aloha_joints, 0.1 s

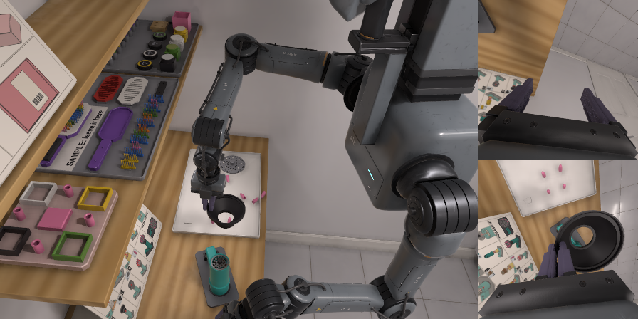R joints 96 23 -111 97 -71 3 89, 478 -107 249, 0 0 -100, -96 26 0, 9. L joints -5 0 5 120 8 -86 -13, 479 301 204, 47 6 -88, -2 100 6, 94. Torso joints 723. Base. Camera 514 698 1175, -11 -73 -67, -99 12 4
[-0.090, 0.008, 0.082, 2.088, 0.141, -1.500, -0.218, 1.00, 1.674, 0.398, -1.942, 1.692, -1.232, 0.052, 1.552, 0.09, 0.723, 0.000, 0.000, 0.000]

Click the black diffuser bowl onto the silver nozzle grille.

[-0.091, 0.005, 0.084, 2.086, 0.140, -1.496, -0.221, 1.00, 1.661, 0.235, -1.926, 1.550, -1.239, 0.090, 1.576, 0.00, 0.724, 0.000, 0.000, 0.000]
